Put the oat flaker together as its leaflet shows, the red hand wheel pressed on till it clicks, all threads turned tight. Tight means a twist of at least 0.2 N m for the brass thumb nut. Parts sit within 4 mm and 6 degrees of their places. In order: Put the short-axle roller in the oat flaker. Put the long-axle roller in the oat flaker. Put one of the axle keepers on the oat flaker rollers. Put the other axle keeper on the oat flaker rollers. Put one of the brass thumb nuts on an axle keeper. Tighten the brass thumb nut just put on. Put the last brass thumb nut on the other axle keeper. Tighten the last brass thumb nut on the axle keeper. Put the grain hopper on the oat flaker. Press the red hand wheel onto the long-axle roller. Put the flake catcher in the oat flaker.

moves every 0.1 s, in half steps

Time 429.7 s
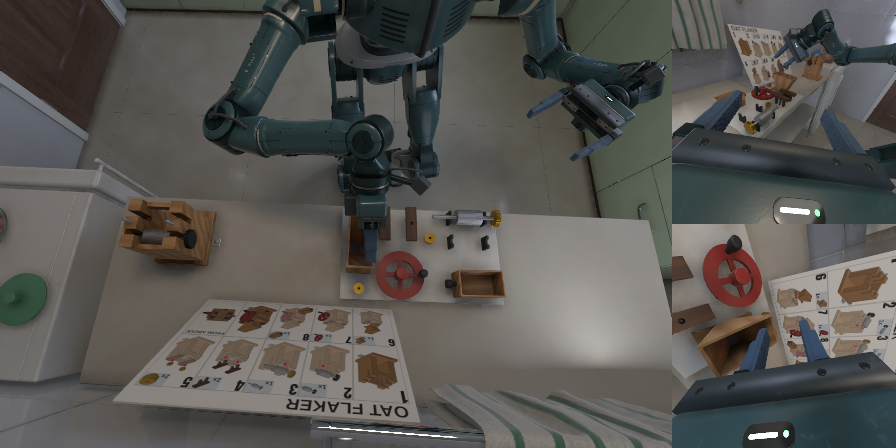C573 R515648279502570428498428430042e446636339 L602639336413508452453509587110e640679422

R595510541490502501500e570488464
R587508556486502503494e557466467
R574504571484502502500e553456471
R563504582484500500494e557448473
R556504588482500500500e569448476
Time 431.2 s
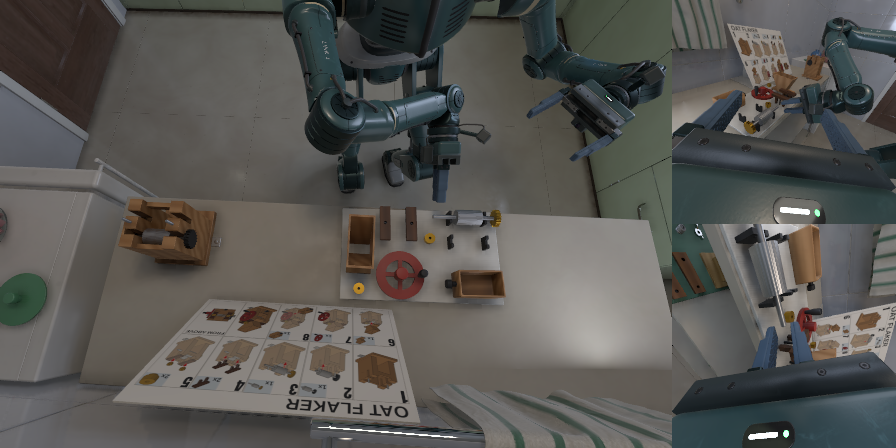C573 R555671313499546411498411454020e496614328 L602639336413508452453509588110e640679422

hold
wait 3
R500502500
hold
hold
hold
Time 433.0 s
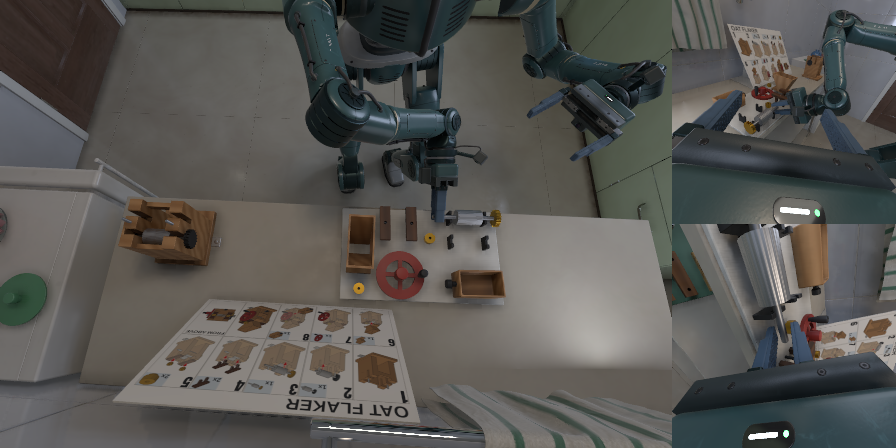C573 R555677303501546411499411454020e498610329 L602639336413508452453509588110e639679422

hold
hold
hold
hold
hold
R500486500494500501500
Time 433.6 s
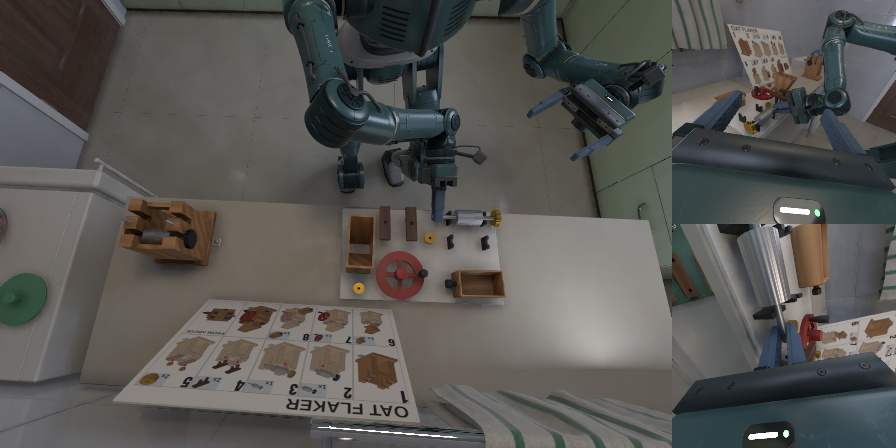C573 R555677303501546411499411454009e497610329 L602639336413508452453509588110e639679422

R500472500488500501500
R500460500484500498500
R494450499482500496500
R484436500484500497500e493458505
R472422499486500499500e487426511
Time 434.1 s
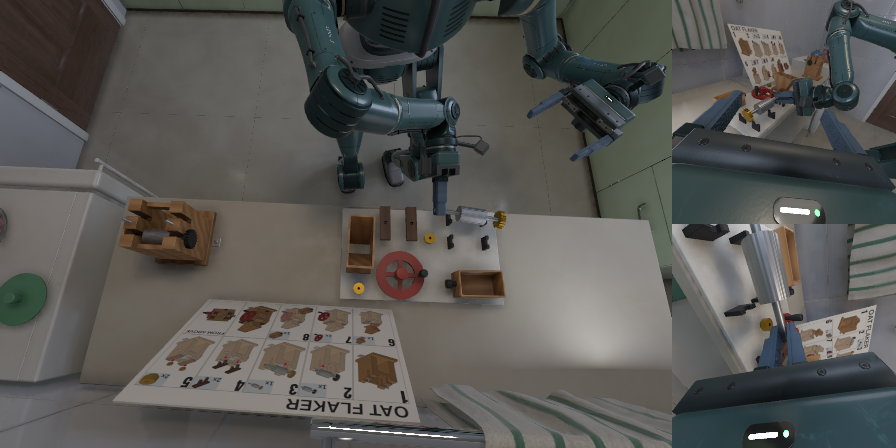C573 R552664303500534406500406466009e498603329 L602639336413508452453509588110e640679422

R456414494490500499500e463418513
R443412487492500497500e438426514
R430420479
R424428475
R420434470500502498500
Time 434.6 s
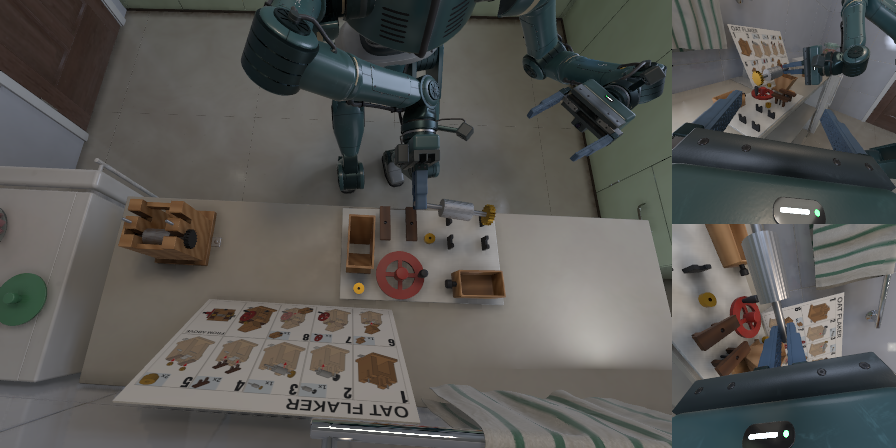C573 R535643298501530405500405470009e479584334 L602639336413507452453509588110e640679422

R419438468e384468533
R417440468500502496500
R417440468502502496500
R419438468
R419438468500502498500
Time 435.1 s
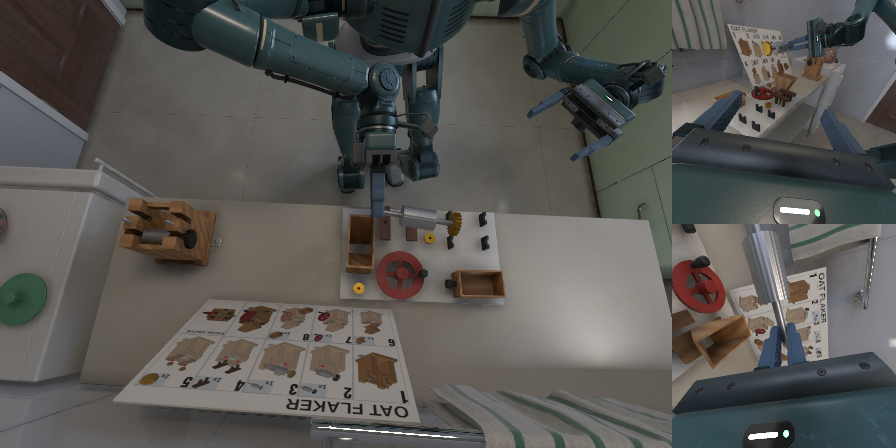C573 R512627289500533406500406467009e447577347 L602639336413507452453509588110e640679422

R418442470502502498500
R416442470e400542561
R412446472500500496500
R408452475e422558561
R405456481e430564562
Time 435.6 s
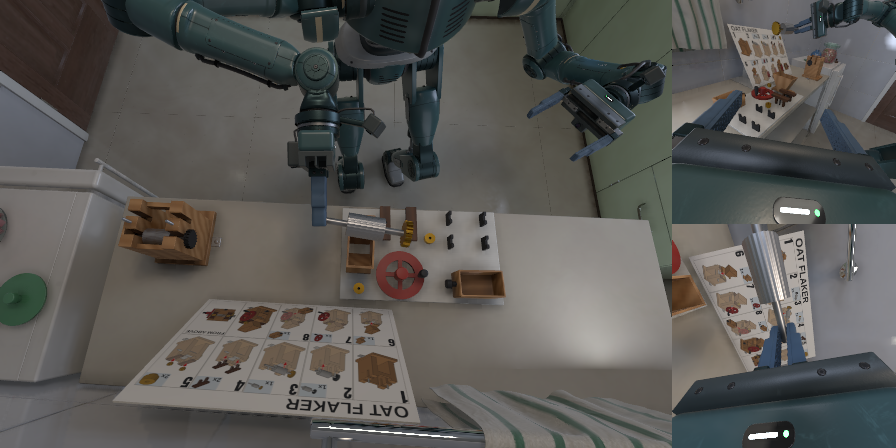C573 R488613282500536407500407464009e422587364 L602639336413507452453509588110e640679422

R401466487498502498500e440562563
R396474490e448564565
R396484496e456568566
R395496504
R397506510496502498500
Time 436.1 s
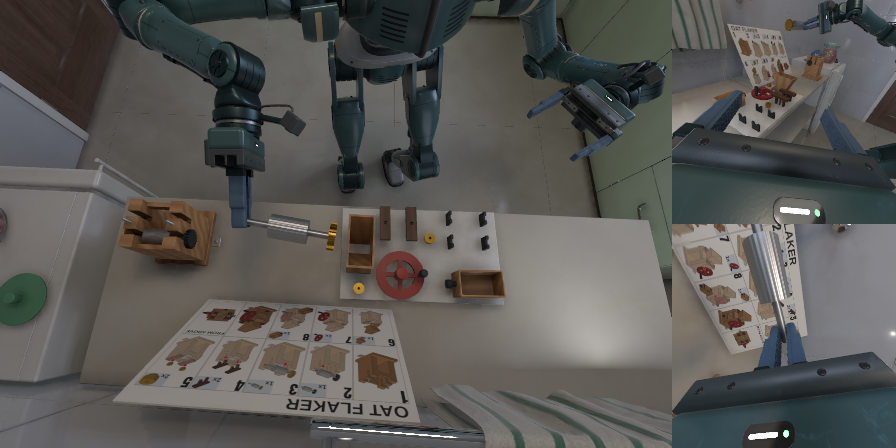C573 R459610281499536407500407464009e408605382 L602639336413508452453509588110e640679422

R398514514494502497500
R400522519
R403528525494502497500e498590566
R405534527
R409538528494502497500
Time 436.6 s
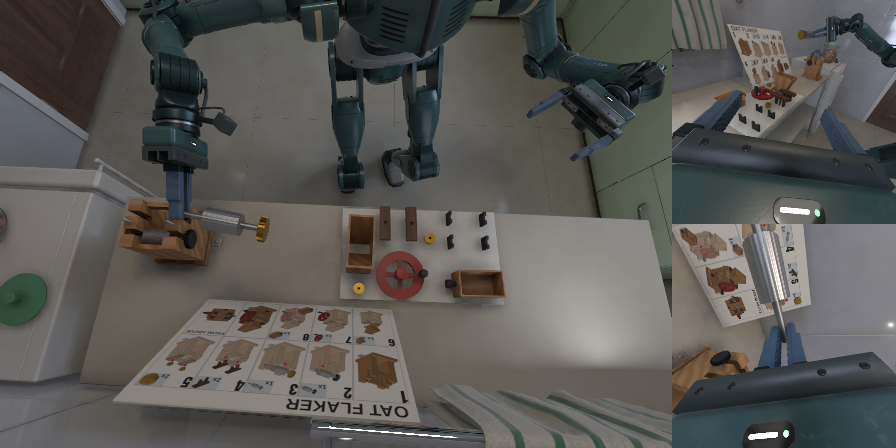C573 R432618287498533406500405467009e406629400 L602639336413508452453509588110e640679422

R409538530494502497500
R409538530494502497500e519558558
R407538529494502497500e519548550
R407538527494502497500e518536544
R407534525e515526536
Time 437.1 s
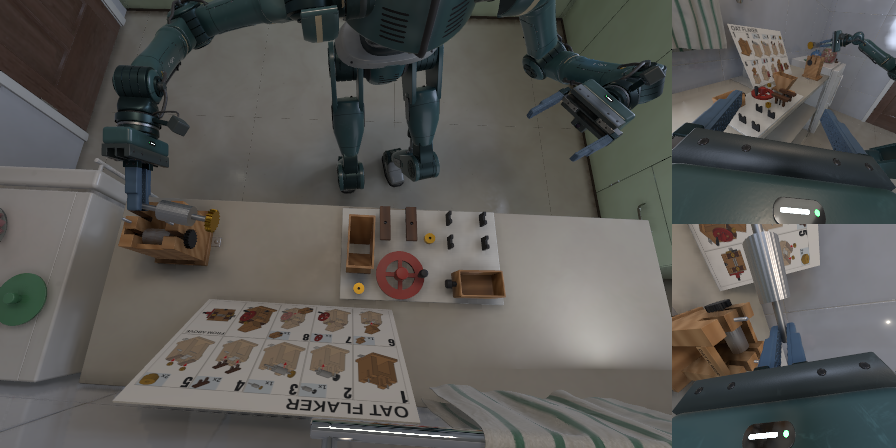C573 R406630295497529404499404471009e410643416 L602639336413508452453509588110e640679422

R406524521496500498500e510514519
R406514515e503506506
R423506509e499500494
R447500503498502498500e499502490
R476496502e501502494
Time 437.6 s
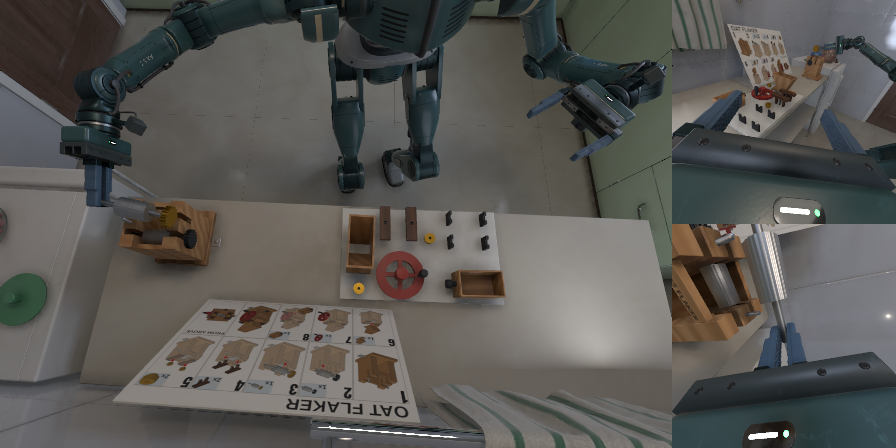C573 R386634298497528404499404472009e411645417 L602639336413508452453510588110e640679422

R494498501
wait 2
R502496500498500496500
hold
R502500500496498496500
R502508500496494496500
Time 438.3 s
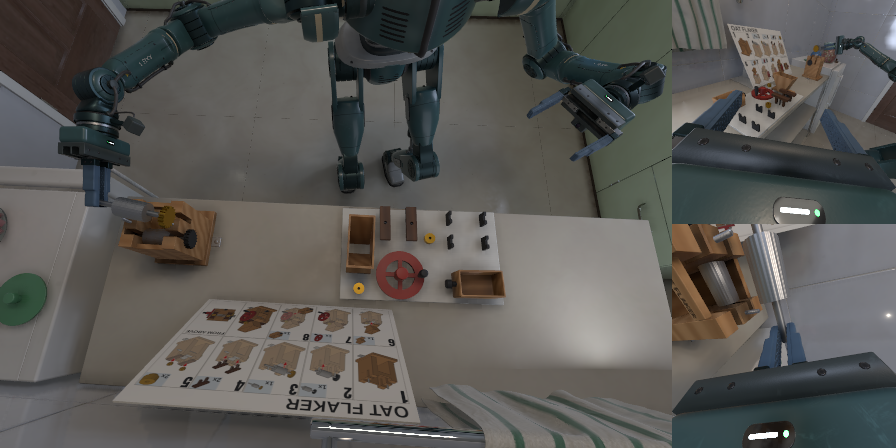C573 R386634298498528404498404472009e411645417 L602639336413508452453509588110e640679422

R502520500499490494500
R504528500499486492500
R502530502497484490500
R502526502497486492500
R502516500497492494500
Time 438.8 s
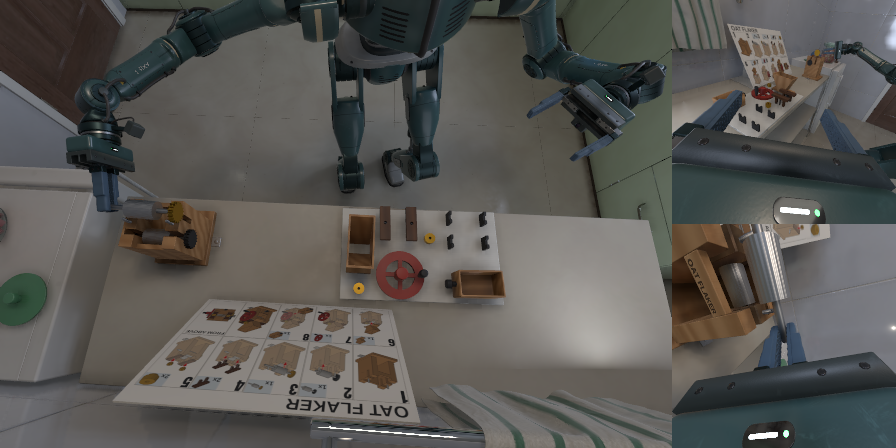C573 R386642298511526404497404473009e413649415 L602639336413508452453509588110e640679422

R502506500
hold
hold
hold
R502496500500498496500
hold
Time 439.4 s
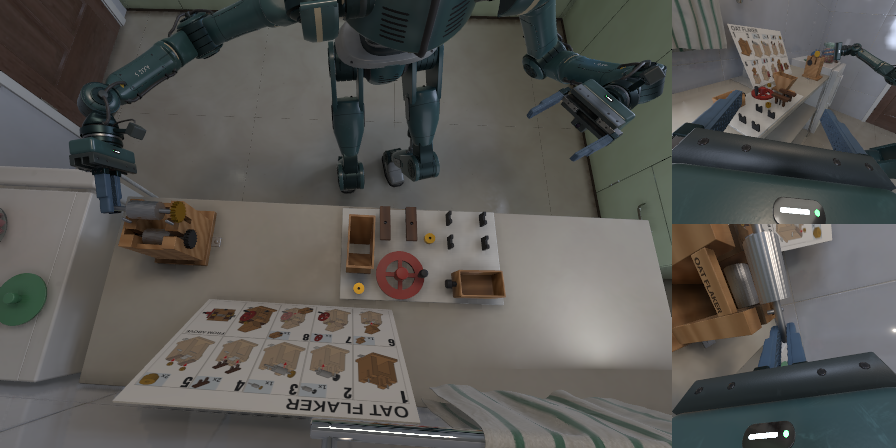C573 R387643298513526404497404473009e413649414 L602639336413508452453509588110e640679422

R502498502500500498500
R500500504500500500500
R500504502
R500506502
R502508502
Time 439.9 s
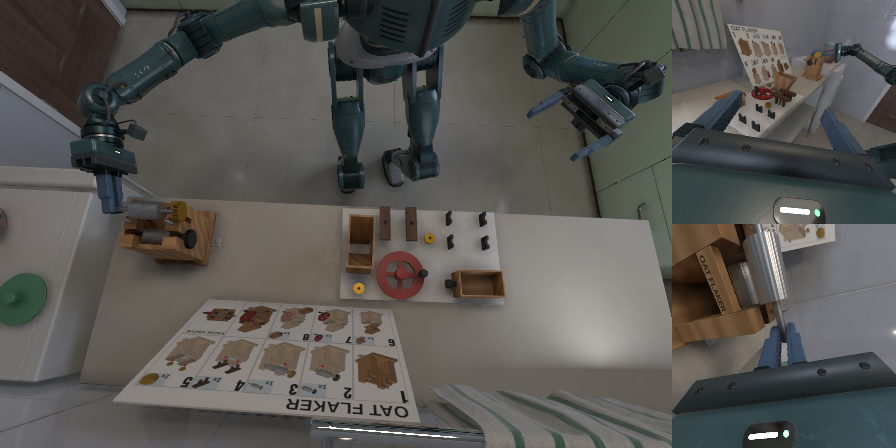C573 R386645298513527405498404473009e413649415 L602639336413508452453509588110e640679422

R502508500
R500508500
R500506500
R500506502
R500508502
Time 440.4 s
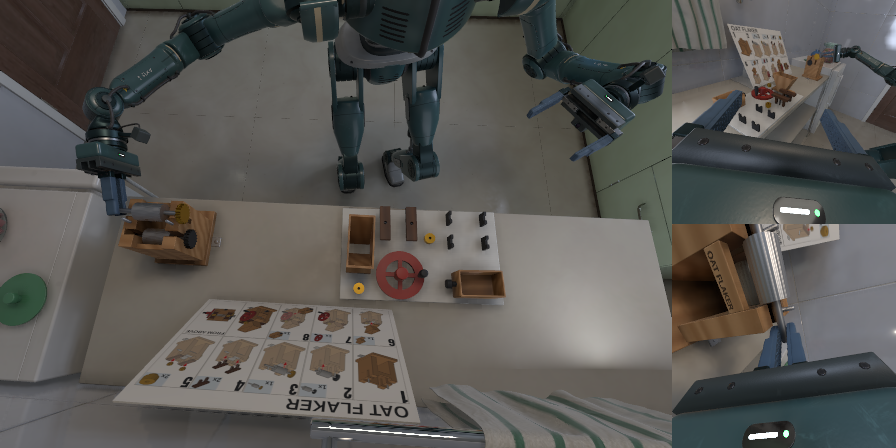C573 R387647298513527405498404473009e413650415 L602639336413508452453509588110e640679422

R500510502
R502508500
R502506500
R502510502
R500512504e504510498
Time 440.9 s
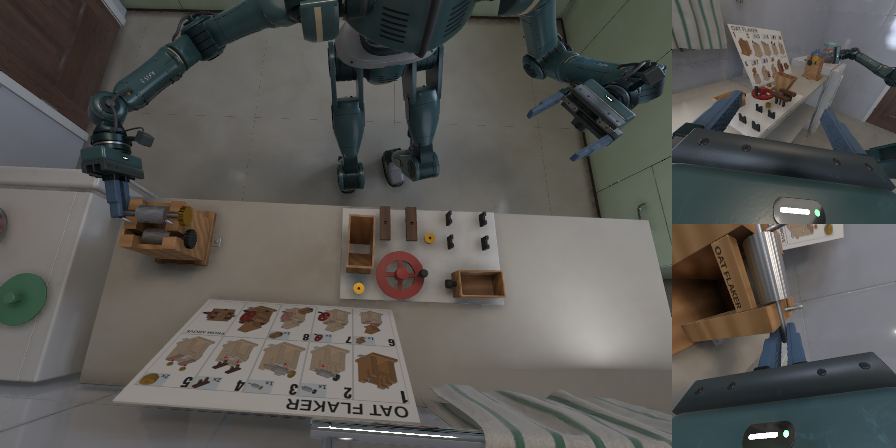C573 R387650297513527405498404473009e414651415 L602639336413508452453509588110e640679422

R500508504e504512496
R502506504
R502508504
R502510504
R500508504
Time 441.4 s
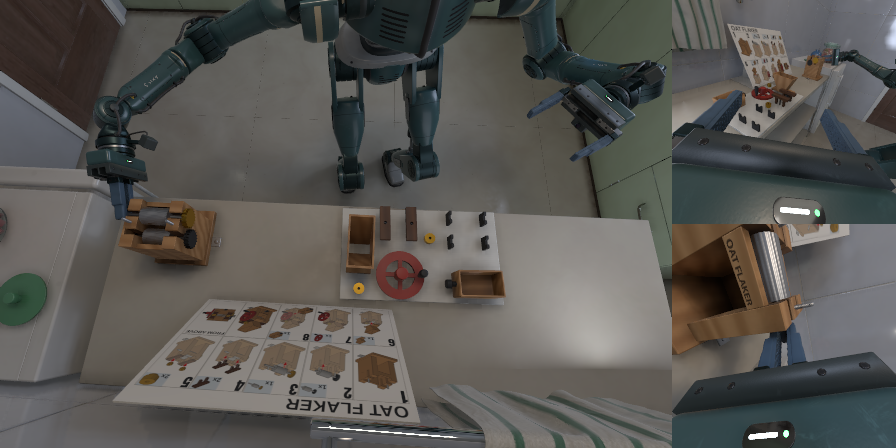C573 R387653297513527405498404473009e415654415 L602639336413508452453509588110e640679422

R500506504
R500508504
R502510504
R502510504
R500508504
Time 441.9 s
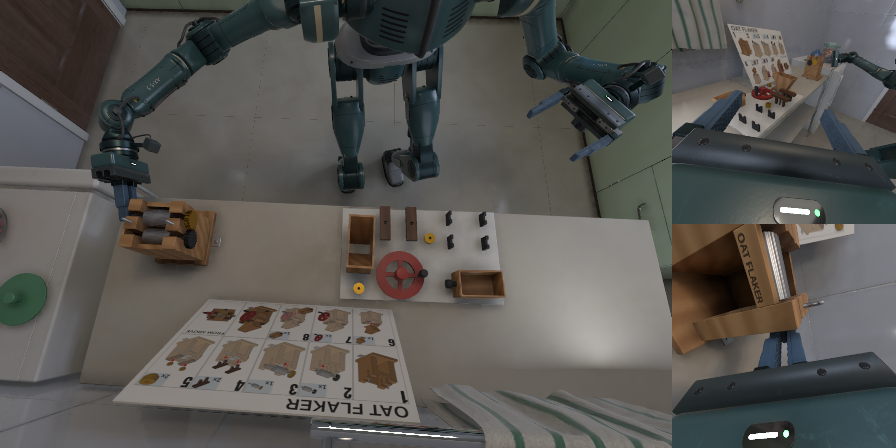C573 R387656297513527405498404473009e416655415 L602639336413508452453509588110e640679422

R500508504
R500506504
R502508504
R502508504
R500510504
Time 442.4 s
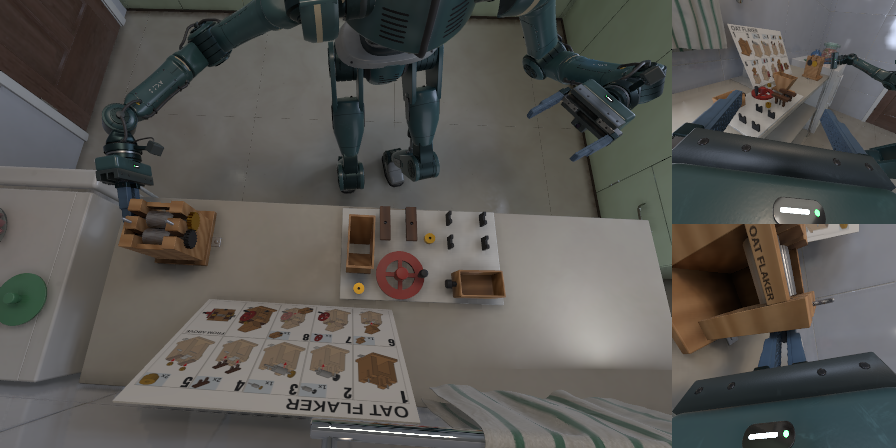C573 R387659297513527405498404473009e416656415 L602639336413508452453509588110e640679422

R500508504
R500512504
R500498502500500498500
hold
hold
